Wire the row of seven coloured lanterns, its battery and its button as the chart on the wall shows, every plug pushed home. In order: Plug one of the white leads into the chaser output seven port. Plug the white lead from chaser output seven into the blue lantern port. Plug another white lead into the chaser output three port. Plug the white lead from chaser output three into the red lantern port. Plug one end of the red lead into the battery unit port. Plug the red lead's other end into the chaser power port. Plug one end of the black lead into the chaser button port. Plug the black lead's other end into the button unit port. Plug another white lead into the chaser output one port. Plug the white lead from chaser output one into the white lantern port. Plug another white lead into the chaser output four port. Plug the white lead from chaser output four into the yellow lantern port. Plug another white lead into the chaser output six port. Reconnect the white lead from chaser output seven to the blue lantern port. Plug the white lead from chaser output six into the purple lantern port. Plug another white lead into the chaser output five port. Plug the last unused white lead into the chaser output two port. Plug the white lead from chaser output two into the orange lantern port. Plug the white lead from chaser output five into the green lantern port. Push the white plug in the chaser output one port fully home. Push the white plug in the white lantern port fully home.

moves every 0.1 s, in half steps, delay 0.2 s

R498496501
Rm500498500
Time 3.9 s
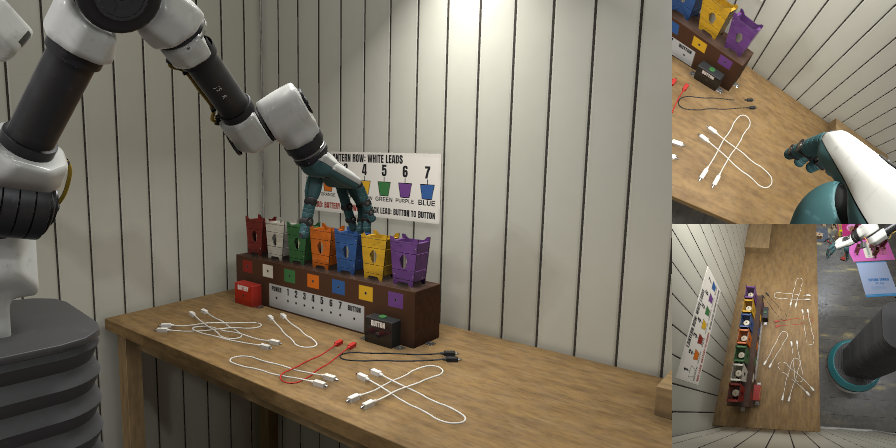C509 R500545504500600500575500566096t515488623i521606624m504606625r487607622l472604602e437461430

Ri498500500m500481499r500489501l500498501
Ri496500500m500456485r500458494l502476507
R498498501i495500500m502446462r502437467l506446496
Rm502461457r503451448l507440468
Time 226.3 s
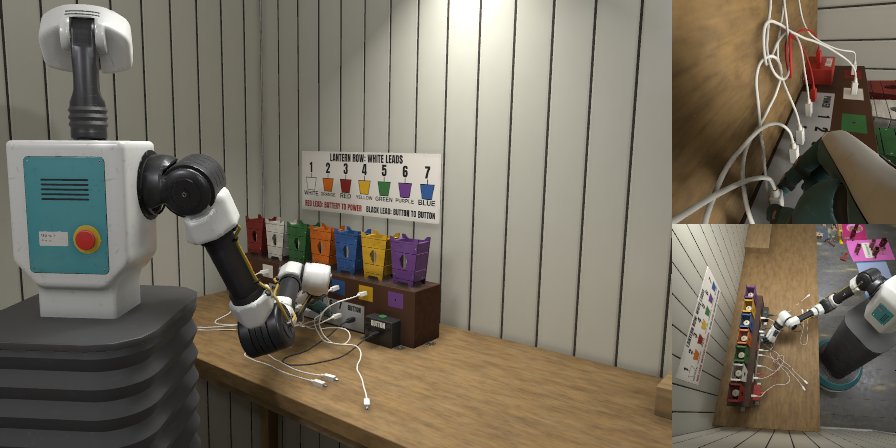C509 R493629656550566556425500567000t516537624i516558626m507545563r489543556l478542551e467602538

R507498506t501518493i504481492
Rt501520492i504479491
Rt500523491i503477490
Rt501525489i501475488
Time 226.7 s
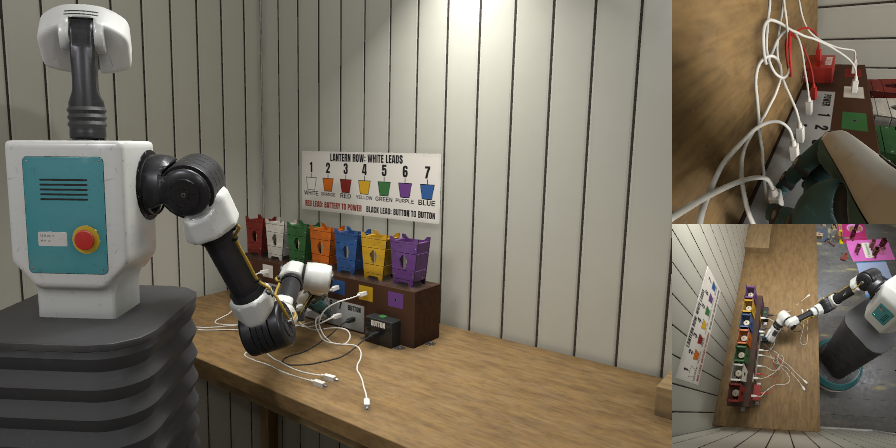C509 R494629656550566556425500567000t516537624i519558626m507545563r489543556l478542551e467602539

R501496504t502526489i502474487
hold
hold
R505496506
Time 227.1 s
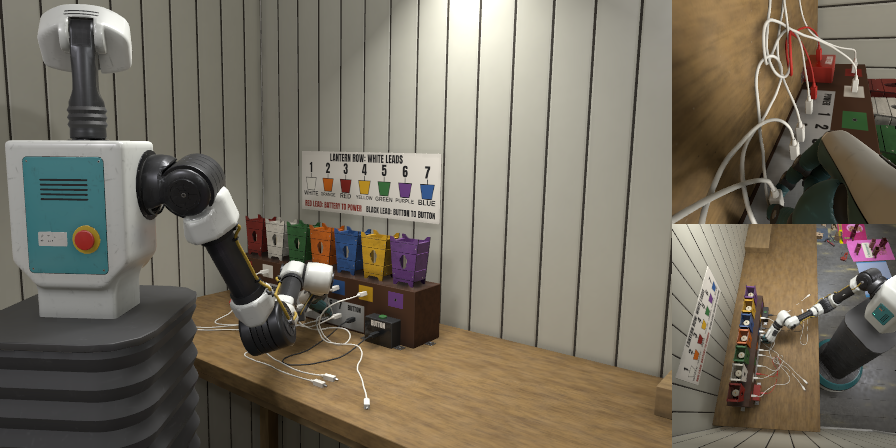C509 R494629656550566556425500567000t515537624i516557626m507545563r489543556l478542551e467602539

R508494509
R510494509
R512496510
R513498512
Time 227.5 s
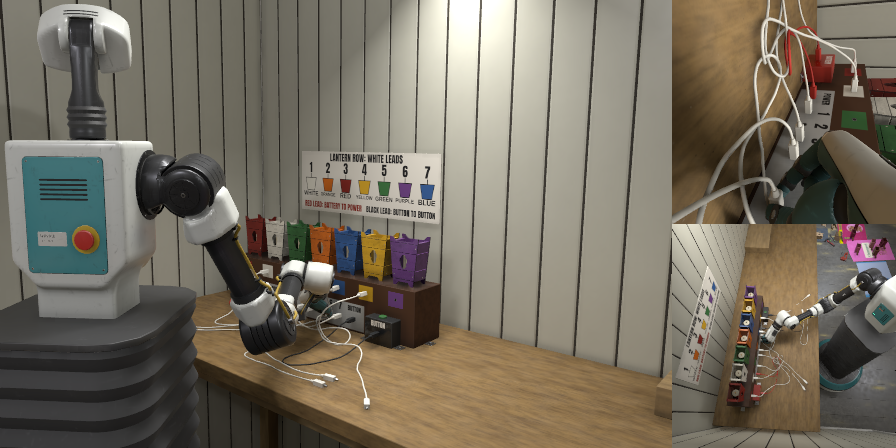C509 R494628657549567556425499566000t517537625i516557625m507545563r489543556l478542551e467601540

R515498513
hold
hold
hold
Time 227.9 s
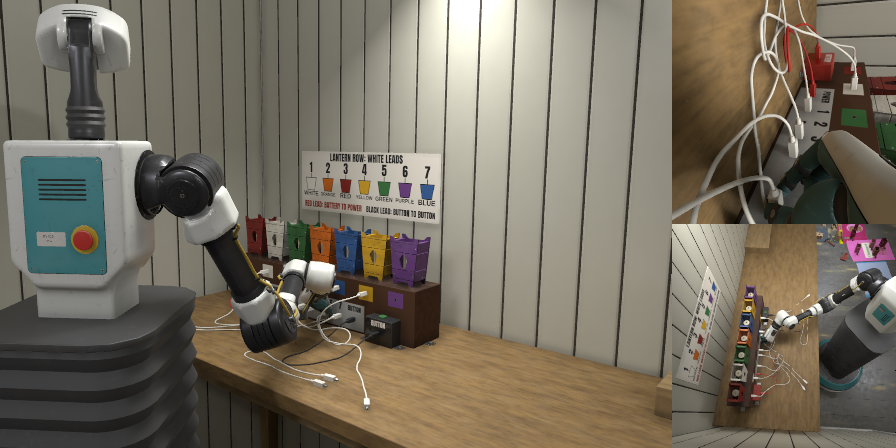C509 R495629658549567556425499566000t518537625i516557625m507545563r489543556l478542551e468601541

R503496503i505475489
R496496499500500500500t499518493i503482493m500500502r500500502l500499501
Rt498503498i501496498m500500504r500499504l501499503
Rt497493500i499506500m499499508r501498508l501498507
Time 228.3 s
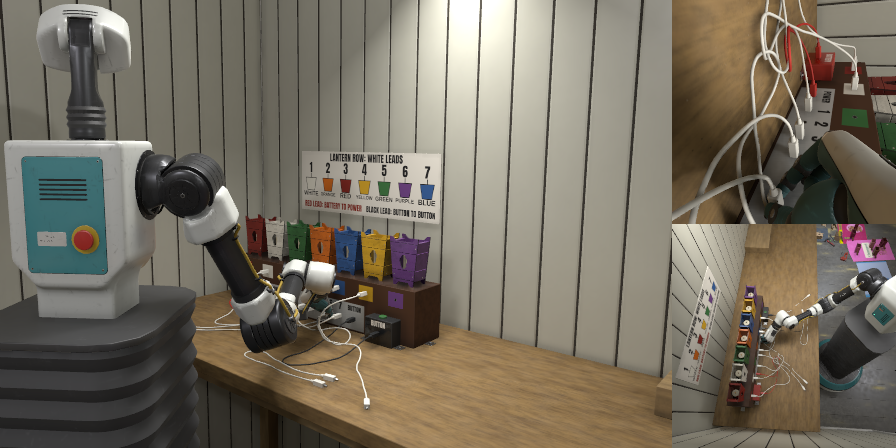C509 R495629658549567556425499566000t518537625i516558626m507545563r489543556l478542551e468601541

R498494499t497491500i499508500m499499505l501499504
R497490497t497491500i499508500r500499505
R486482483t499494500i500504500m500500502l500500502
R474470474t499496500i500501500
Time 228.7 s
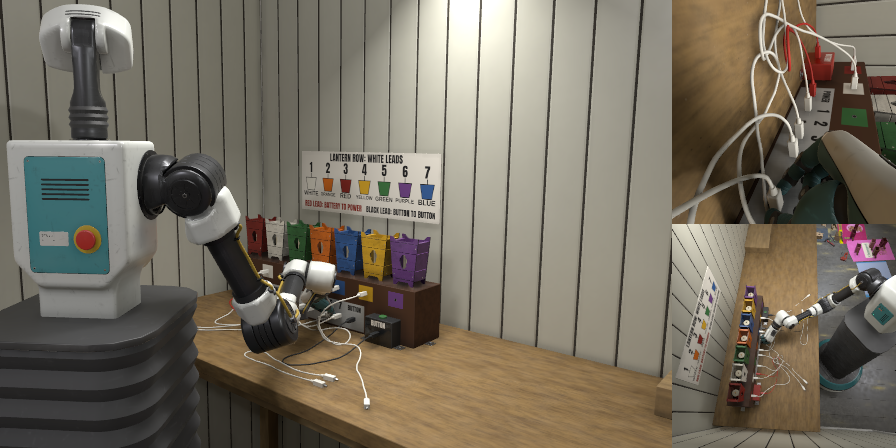C509 R495628658549567556425499566011t515529624i515565625m506544570r490540564l479540556e468601541

R469448478498498499500t500501500i500499500m500500502r500500501
R470428489496494501500m500500502l500500501
R477408506491490502500m500500502
R487398515485488502500m500500502
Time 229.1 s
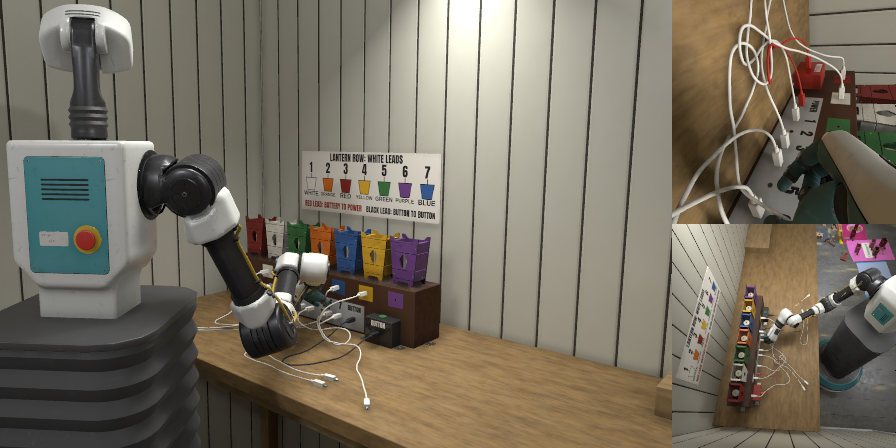C509 R489618654548568556424500565013t515527624i515566625m506544572r490540566l478540559e468602538

R500392513479486502500t500501500l501499501
R510396501473484500500t498503500
R520410481469482499500t494504499
R530428463466484501500t491504499
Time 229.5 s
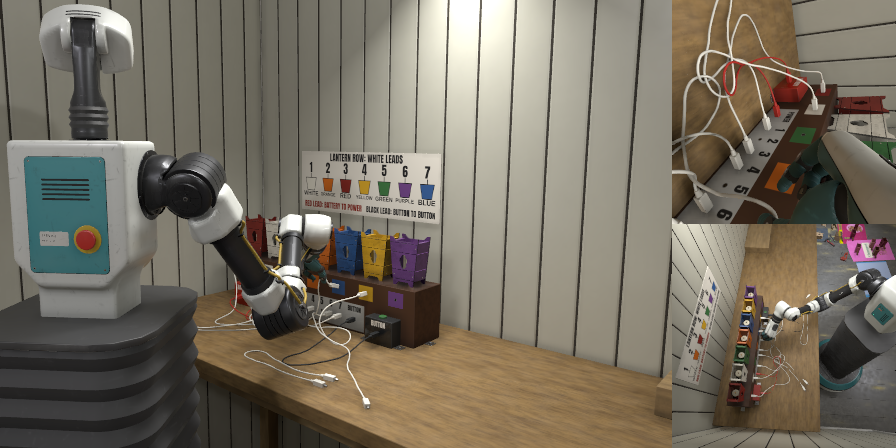C509 R489599655541577549418508556014t522526625i515566625m506544574r490540566l479539560e475593551

R542462448464486502500t495502499
R553482440464486502500
R559498432464486502500
R564508425464488502500
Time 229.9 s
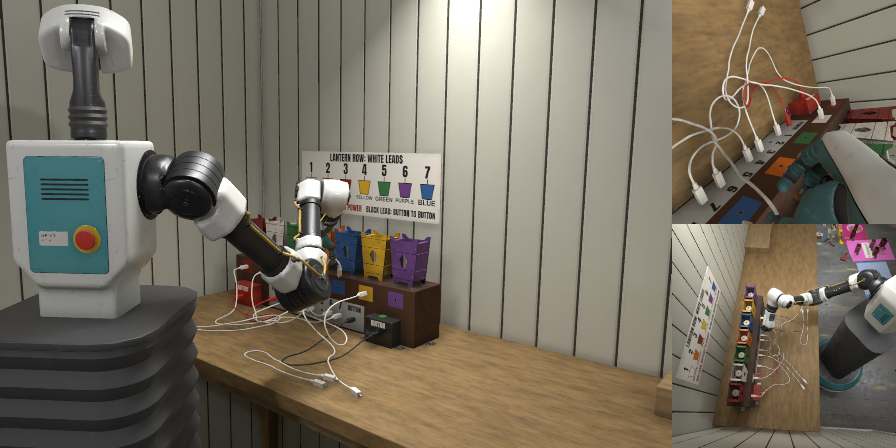C509 R498589645536587533412521542010t513530624i515566625m506544574r490540566l479539560e487581556

R563514420466490503500t501499500
R561520418470490504500t501499501
R561524420474492505500t502498501
R561528420476494503500
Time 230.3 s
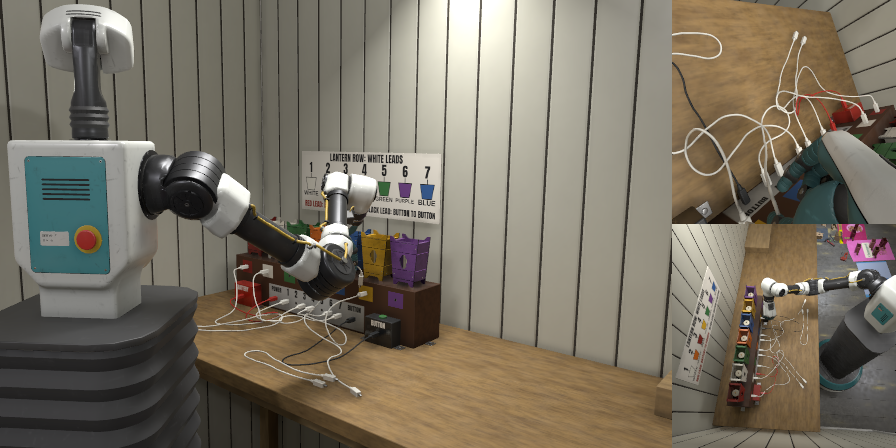C509 R512593627532594513408528528010t513530624i515566625m506544574r490540566l479539560e498573549

R559530419479496502500
R557530419482496503500t501499500
R555530418484496506500
R556532416484496506500t501499500
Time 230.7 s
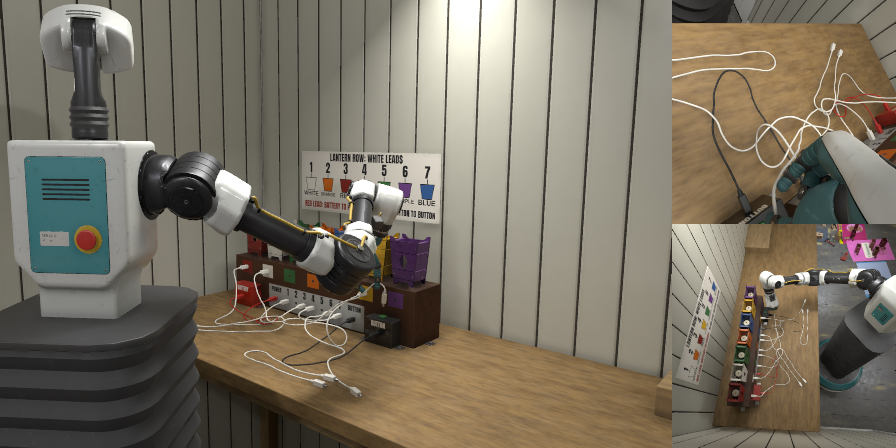C509 R525601609530596500406529520011t514529625i515566625m506544574r490540566l479539560e507567537

R555532418484498504500
R554532416485498502500t501499500
R552532415487498502500
R550530415489498503500t500499500
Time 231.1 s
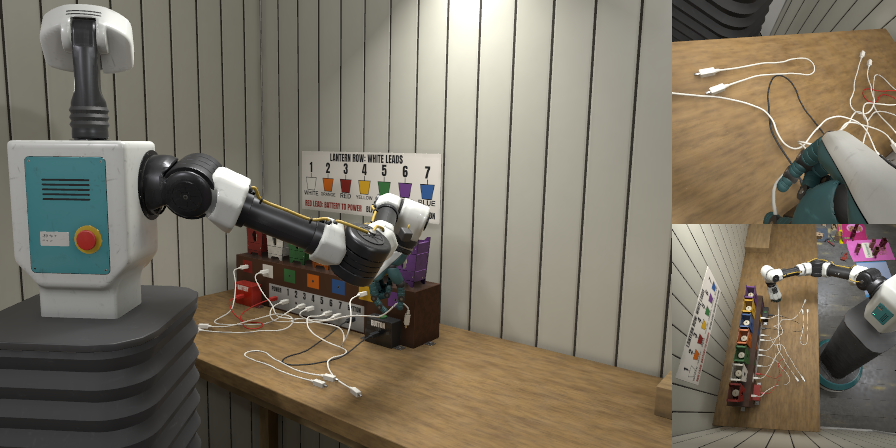C509 R538609591526596489405528514011t515528624i515565625m506544574r490540566l479539560e514559526

R549530412489498503500
R547530412489500501500
R544528413489500501500
R542526414492500500500
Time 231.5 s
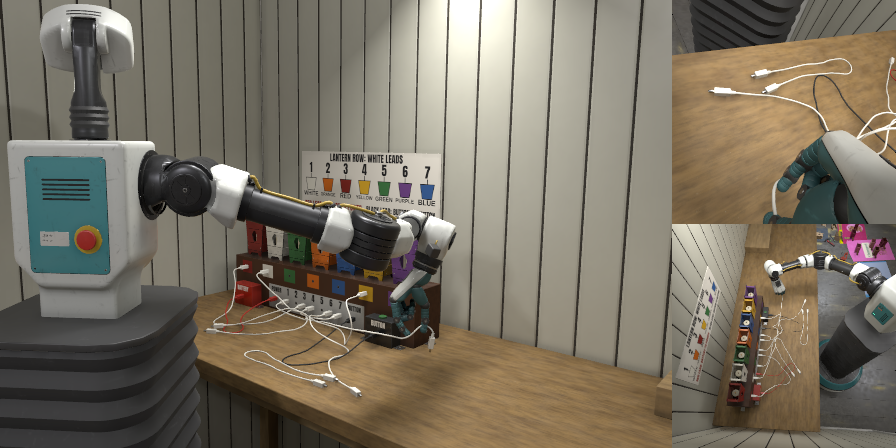C509 R549617572524595481404527511011t516528624i515566625m506544574r490540566l479539560e517550518

R533522424494500500500
R527514435494500498500t499498500i500498500
R516506461
R506498481t499495501i501495499
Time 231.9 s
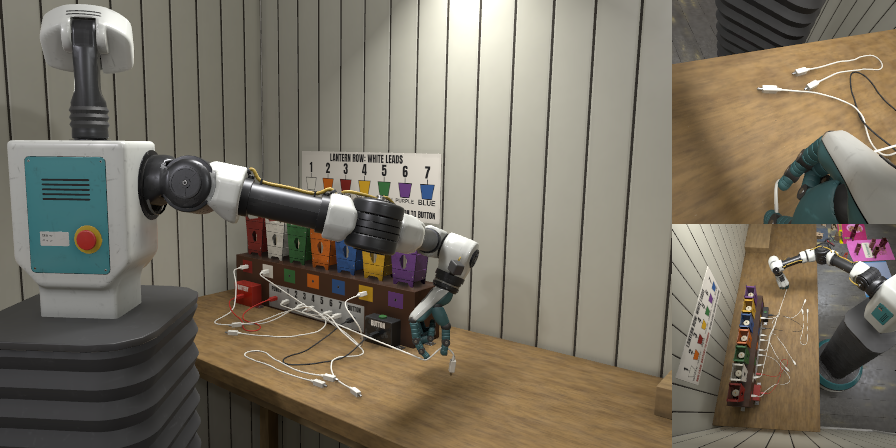C509 R557622557524594477404527510010t516531624i514569626m506544574r490540566l479539560e519544514

Rt499494501i501493499
Rt499493501
Ri501492499
Rt498493501i501492498 B502507500
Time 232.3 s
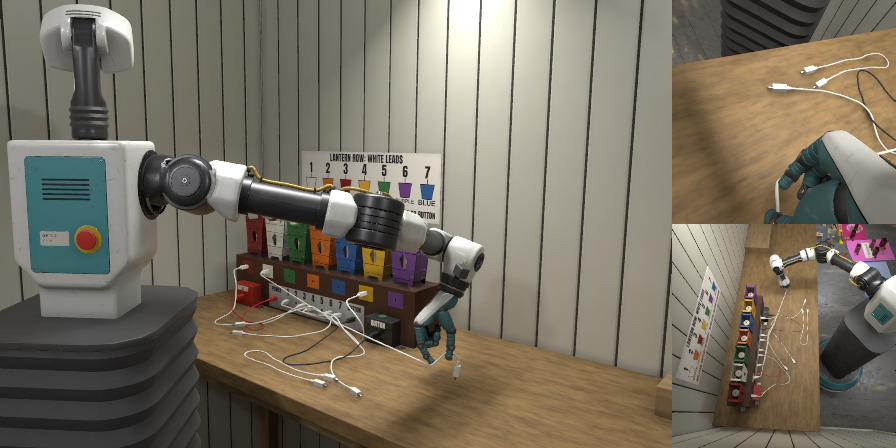C509 R558623555524594477404527511011t516531624i514569626m506544574r490540566l479539560e519543514

Ri501492498 B507521499
Ri501492498 B512535499
R481486501497498497500 B515544500
Rt500502500i500498500 B516549500
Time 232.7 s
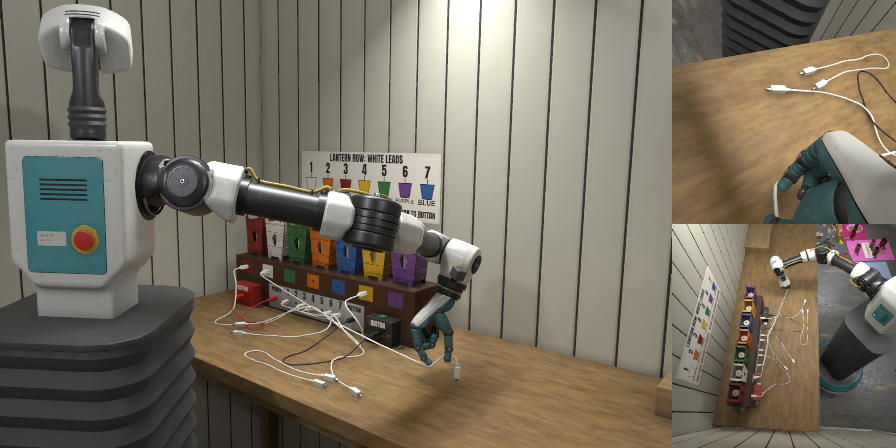C509 R552624557523594476404527511014t514524625i515562625m506544574r490540566l479539560e511542517

R488494499t501504500i499504501 B516547500
R498496493i499505501 B513538500
B509525500
R508504494
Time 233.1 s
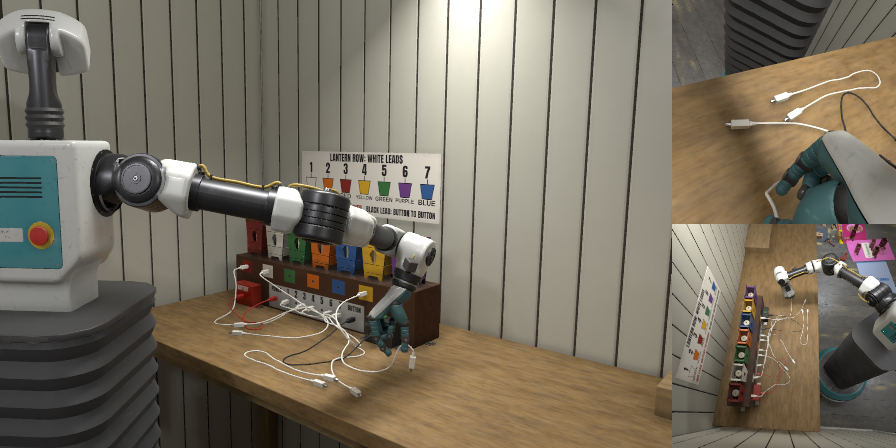C509 R530621566525594475405528510011t514527625i515563625m506544574r490540566l479539560e491543525

hold
Ri500501500
R498498499
hold
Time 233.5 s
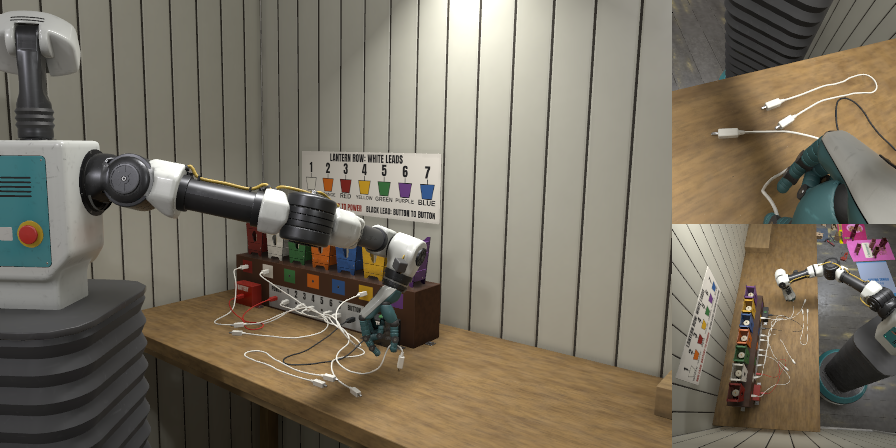C509 R530623566524594476404527510011t515528625i515564625m506544574r490540566l479539560e489545526

hold
hold
hold
hold
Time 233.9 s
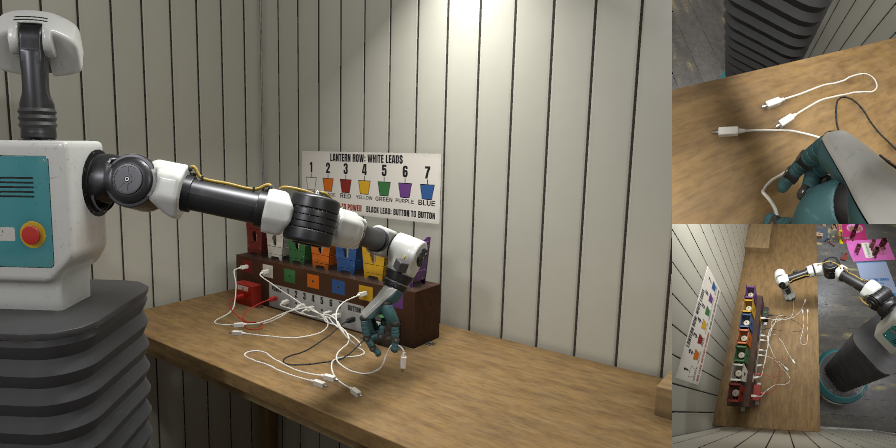C509 R529622567525594475404528510011t515528625i515565625m506544574r490540566l479539560e489544526

R484502485494498507500
R466504473487498515500
R456508464484496520500
R452512457483496524500
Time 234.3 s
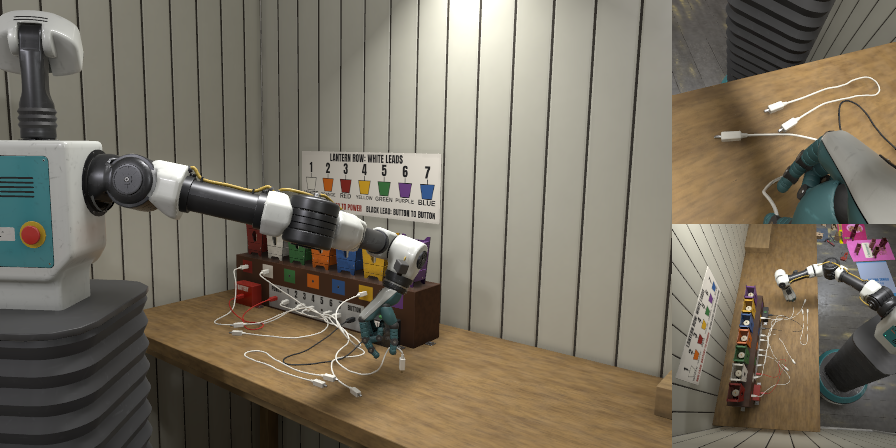C509 R526624563519594471403522508012t515528625i515565625m506544574r490540566l479539560e489546526

R459512442482496526500
R471508429484498525500
R486504425491500518500t500500499
R500502427495500509500
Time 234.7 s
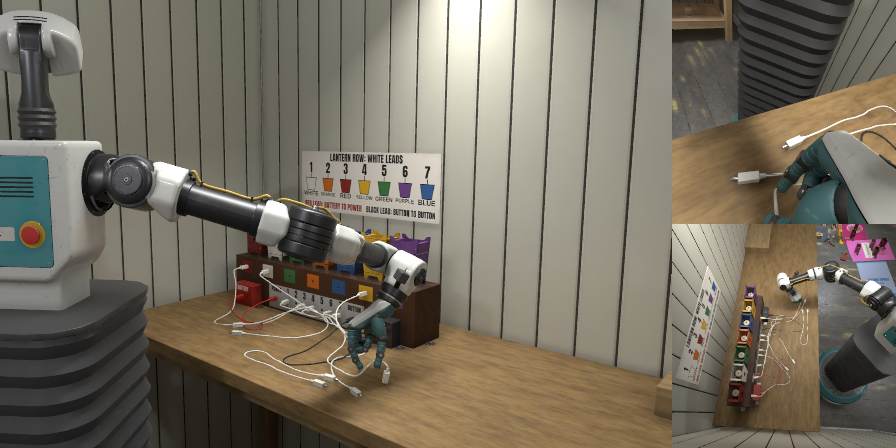C509 R518627551503592460400505503012t515528625i515565625m506544574r490540566l479539560e487551525

R503504440499500504500
R500508456501500502500
R497504476
hold
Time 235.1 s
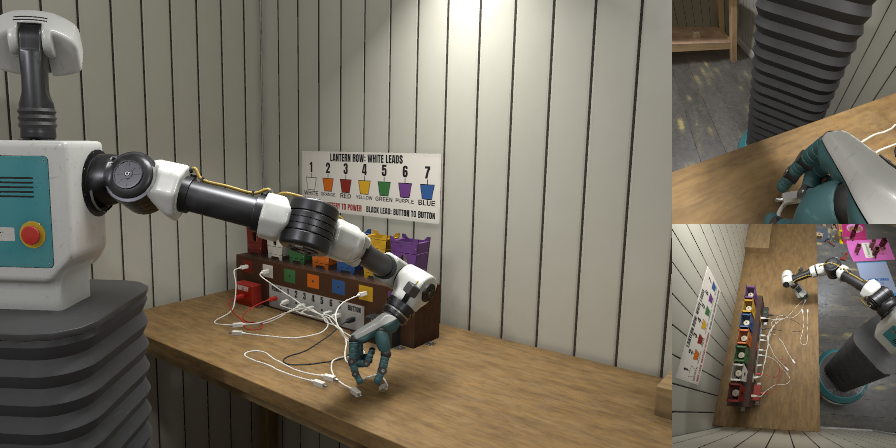C509 R519630538498591459400500503011t515528624i515565625m506544574r490540566l479539560e488546522

hold
hold
hold
hold
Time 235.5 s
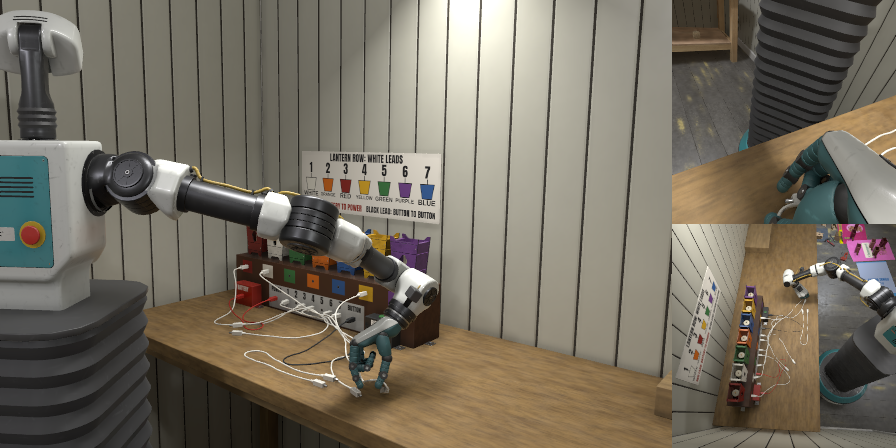C509 R519630537498591459400500503011t515528624i515565625m506544574r490540566l479539560e488546522

R492494500
R490494499
hold
hold
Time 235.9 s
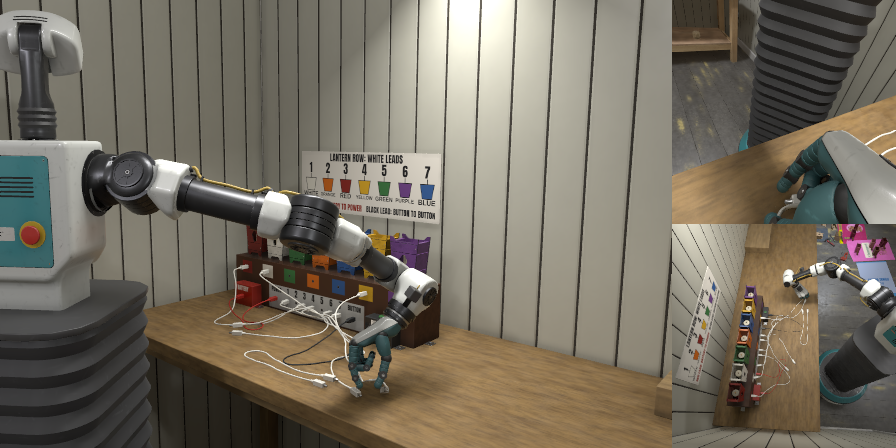C509 R518630538498591459400500503011t515528624i515565625m506544574r490540566l479539560e489545522

hold
R487486523501502502500
R477478550505506506500
R470476568507506506500
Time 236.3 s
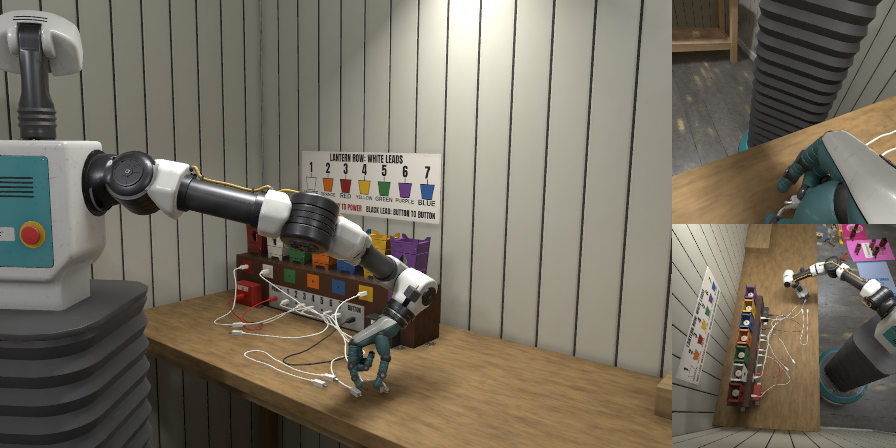C509 R518629539497591460400499504012t515528624i515565625m506544574r490540566l479539560e488545522

R466476580508508507500
R467472584511510505500
R471466585512510503500
R477458585514510502500
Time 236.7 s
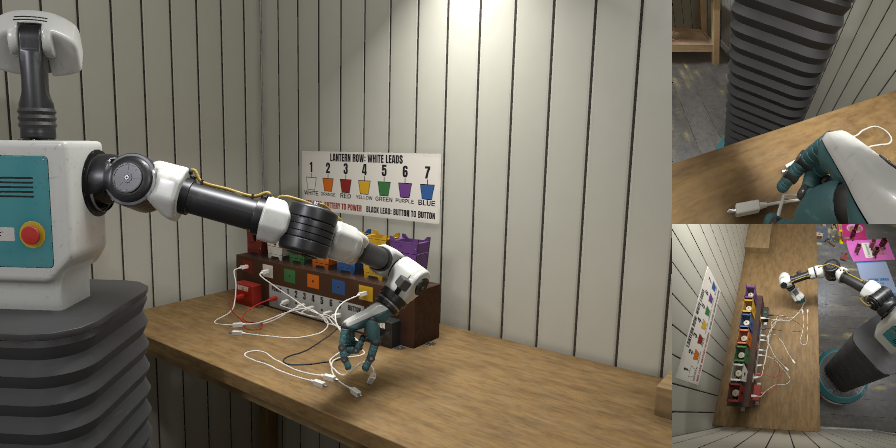C509 R511624557491593466401494510012t515528624i515565625m506544574r490540566l479539560e488549525

R483452580516510501500
R488446576518510501500
R493440573518510501500
R496434570519510499500
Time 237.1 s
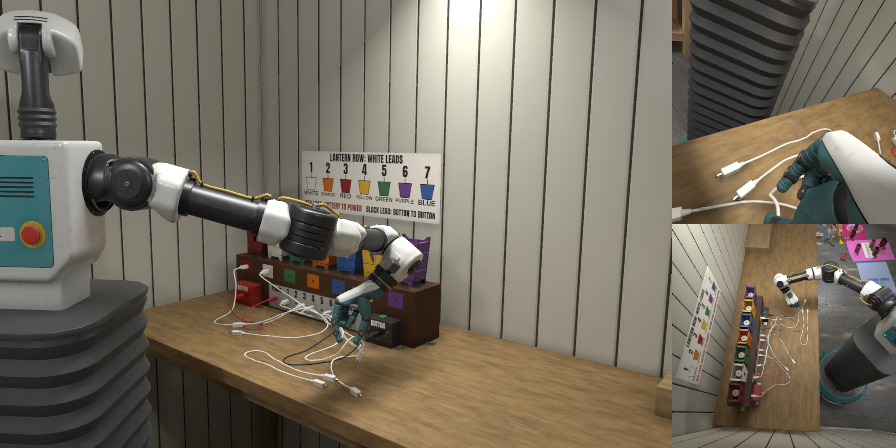C509 R508615575487597478402491516012t515528624i515565625m506544574r490540566l479539560e488550529

R497428566519510499500
R502424557519510499500
R506420550520510497500
R508422536518508497500
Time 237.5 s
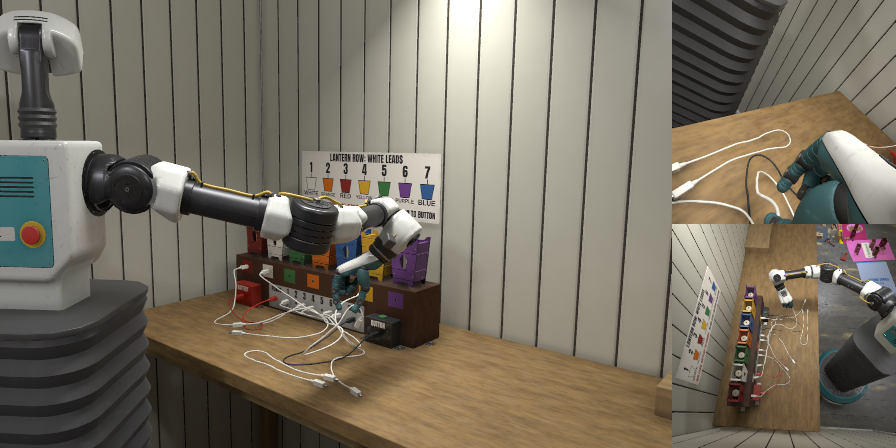C509 R509600591487599492403489522012t515528624i515565625m506544574r490540566l479539560e488546533

R510428524516508496500
R508440517514508496500
R505452512509506496500
R501474504504502499500
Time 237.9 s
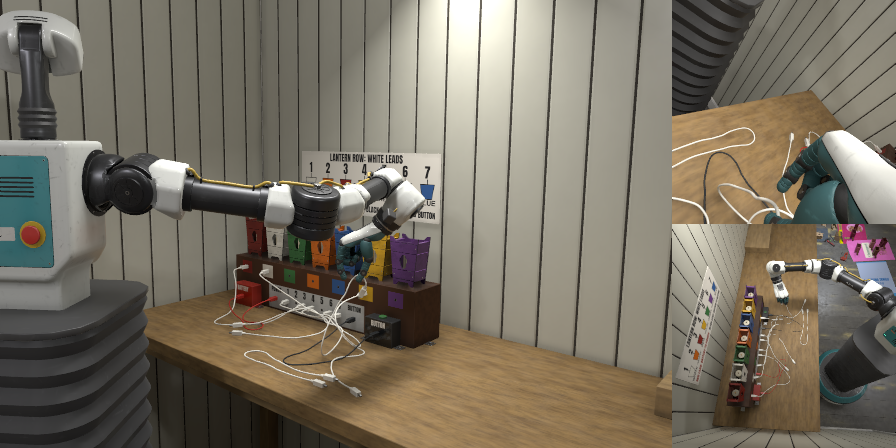C509 R512585598489599505404489526012t515528624i515565625m506544574r490540566l479539560e490538532

hold
hold
hold
hold
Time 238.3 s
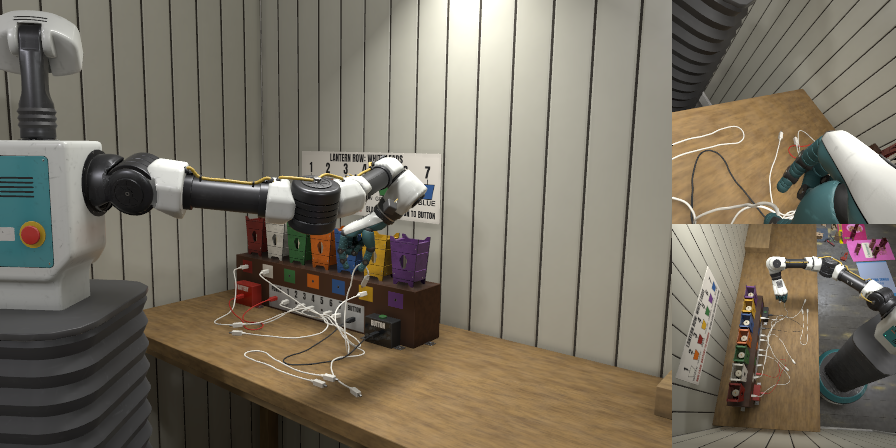C509 R512582599490599507404488527012t515528624i515565625m506544574r490540566l479539560e490537533

R495498496
hold
hold
hold
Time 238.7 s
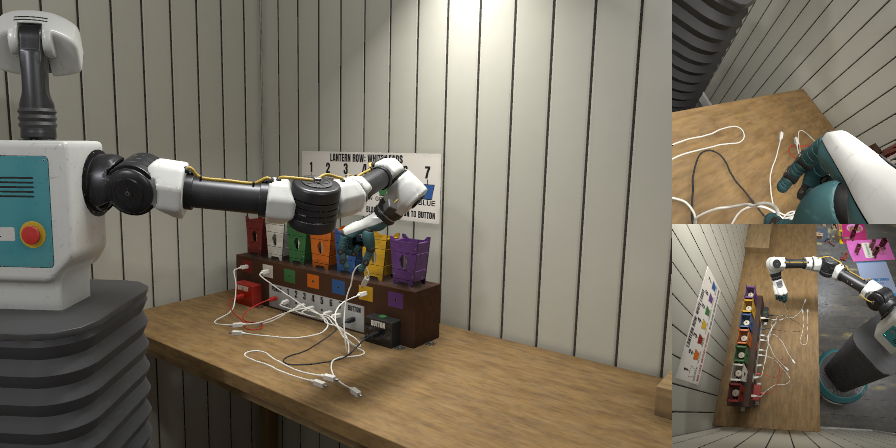C509 R512582599490599507404488527012t515528624i515565625m506544574r490540566l479539560e490537533

B503505500
B509516501
B514524502
B514523502
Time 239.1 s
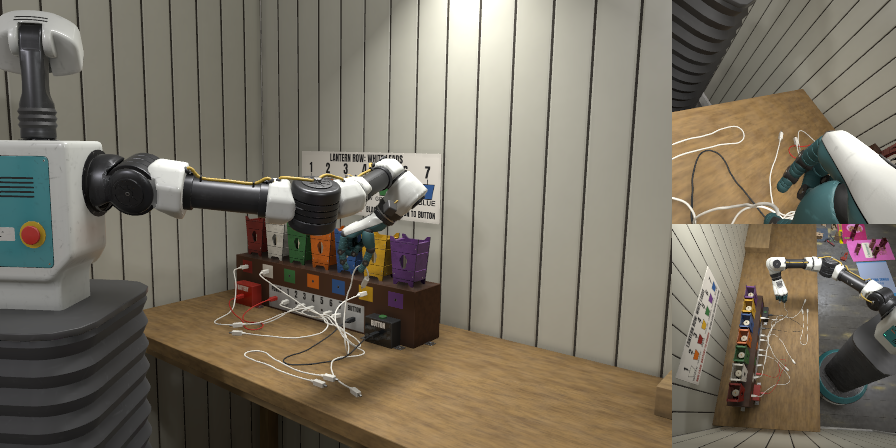C509 R511583600489599507405488527012t515528624i515565625m506544574r490540566l479539560e487537535

R489496503501500498500 B509514501
hold
hold
hold
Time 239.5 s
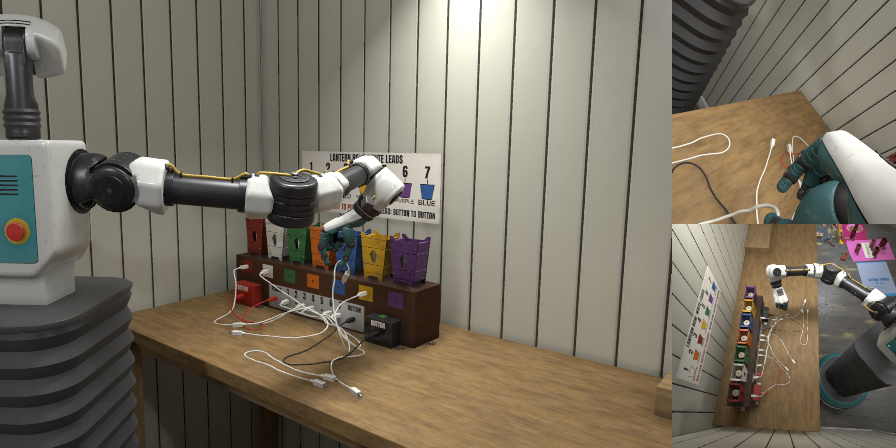C509 R501582607491599506404489526012t515528624i515565625m506544574r490540566l479539560e481537540

hold
hold
hold
hold
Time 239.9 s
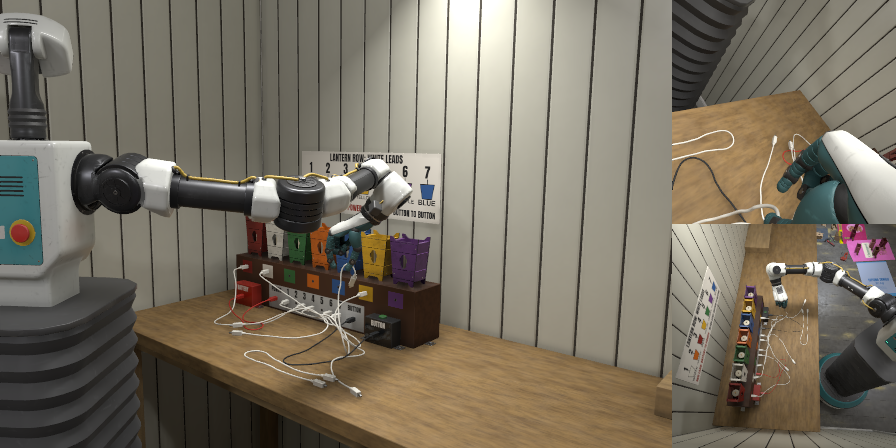C509 R504583605490599507404488526012t515528624i515565625m506544574r490540566l479539560e481537539

hold
hold
R497502495500498500500
R491526489496492499500
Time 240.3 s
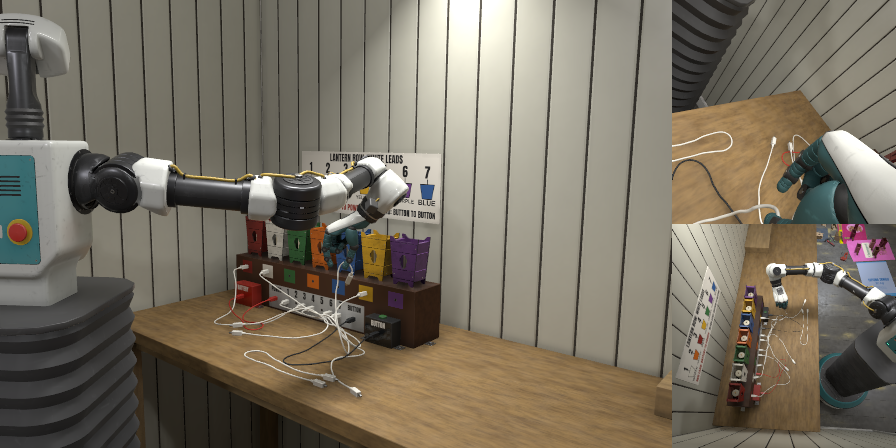C509 R503583606490599507404488527012t515528624i515565625m506544574r490540566l479539560e481537539

R485554479490486497500
R484576468487482496500
R486586461485478496500
R490588449485474494500
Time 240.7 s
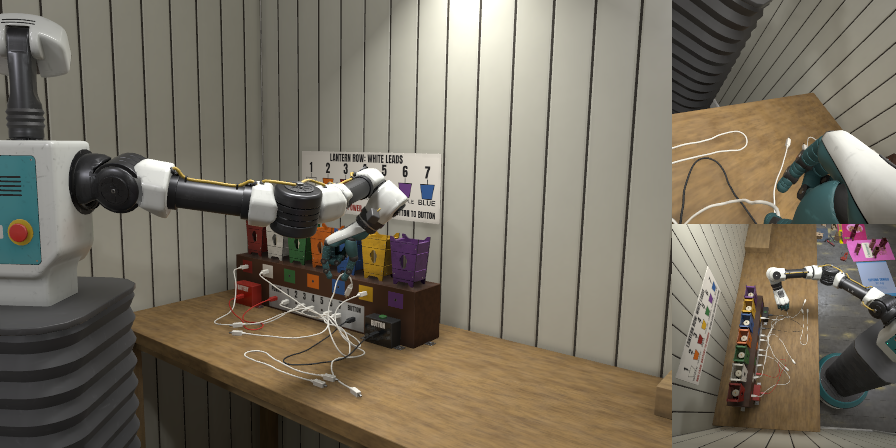C509 R502594602491600500402491518012t515528624i515565625m506544574r490540566l479539560e480543540

R493584440484474491500
R498574429484474491500
R502568423484472491500
R508562417482470491500
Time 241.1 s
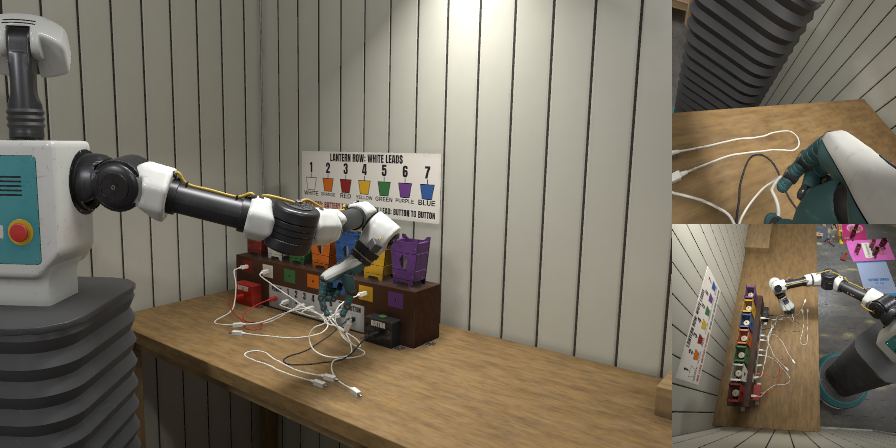C509 R501613589497599487400497499012t515528624i515565625m506544574r490540566l479539560e479550538

R510552415482468491500
R515536415481468492500
R516524415479468494500
R517514420481470494500
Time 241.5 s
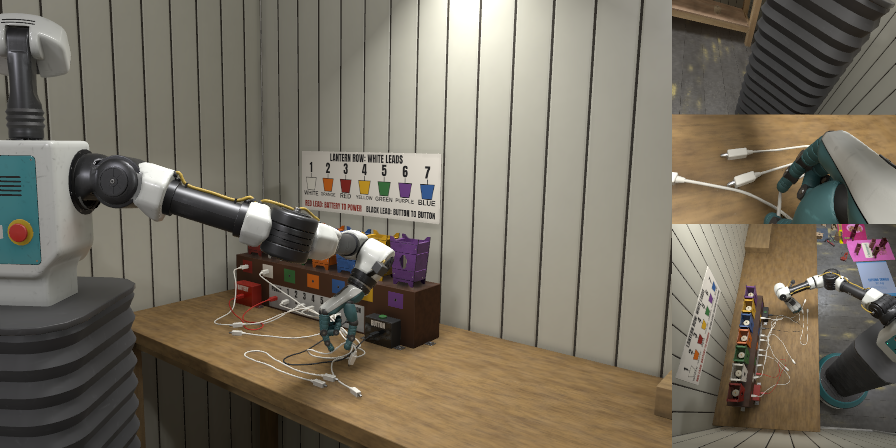C509 R505626570508596475403502476012t515528624i515565625m506544574r490540566l479539560e478552533

R515508427484474497500
R514506439486478498500
R509508455490484497500
R501504475494492498500
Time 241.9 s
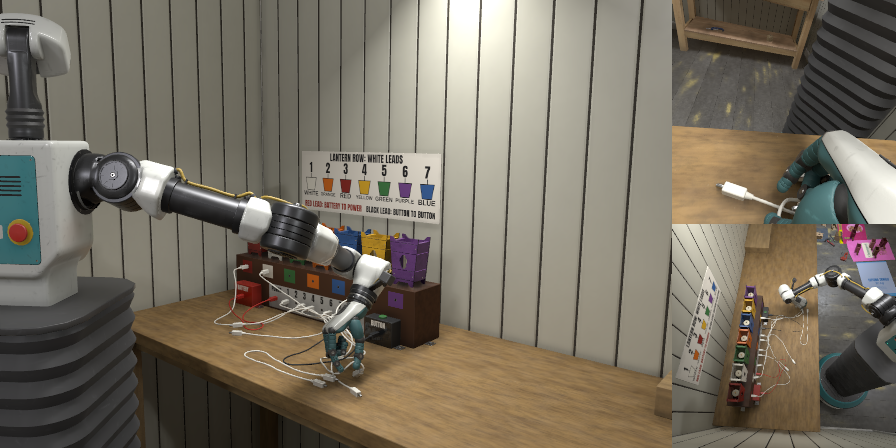C509 R509629554517592465410500456012t515528624i515565625m506544574r490540566l479539560e479550529

hold
hold
hold
hold
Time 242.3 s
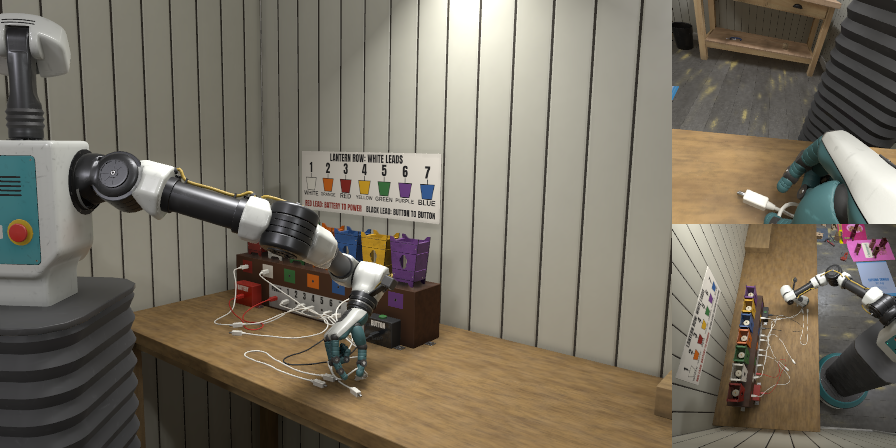C509 R510630550518591464412499453012t515528624i515565625m506544574r490540566l479539560e479549528

hold
hold
R498494499
hold
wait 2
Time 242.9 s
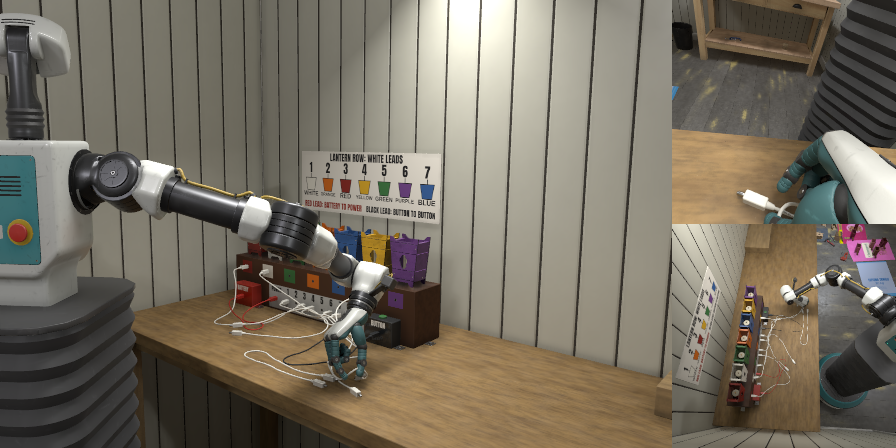C509 R510630550518591464412499453012t515528624i515565625m506544574r490540566l479539560e479550528

R496504491501498498500
R499514483
R499518481500498500500
R500518485
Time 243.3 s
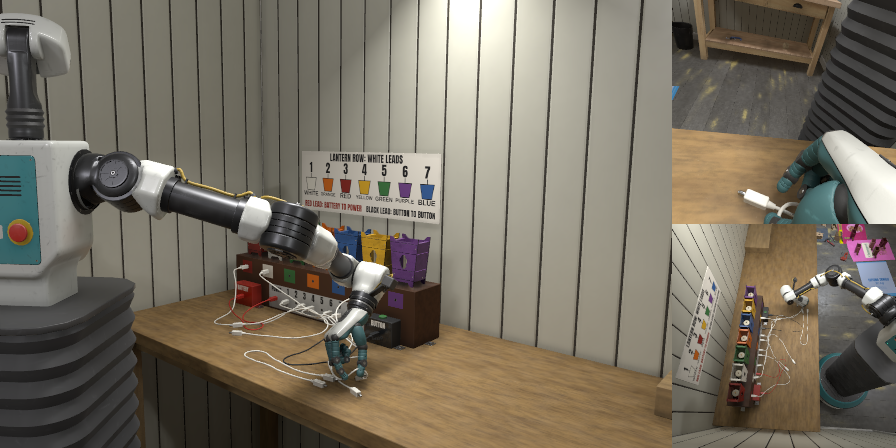C509 R510631549519591464412500453012t515528624i515565625m506544574r490540566l479539560e478550527

R501514488
R500510492
R497504497
hold
